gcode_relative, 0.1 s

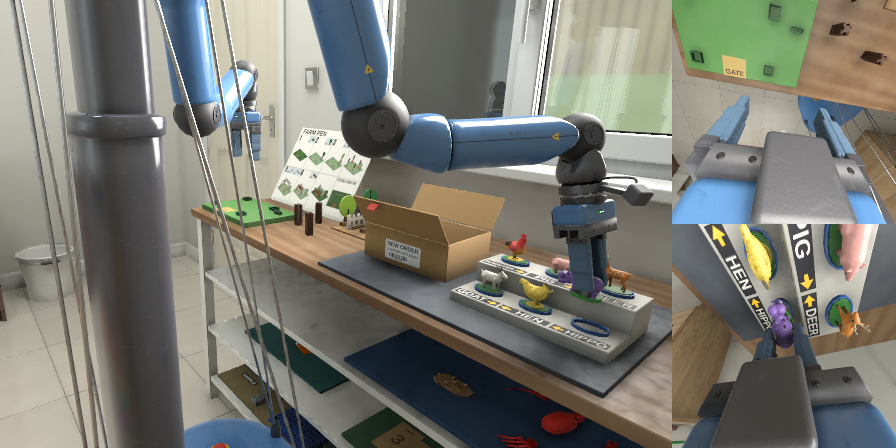R 430 -490 108, -1 -25 -97, 99 -11 2, 28. L 346 450 211, 0 0 -100, 0 -100 0, 94. Base. Camera -309 -744 372, 62 74 -26, 77 -64 3

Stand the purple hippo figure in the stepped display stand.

T1 G91 G1 X-1.1 Y-3.5 Z-7.3 A-0.1 B0.4 C1.4 S25.5
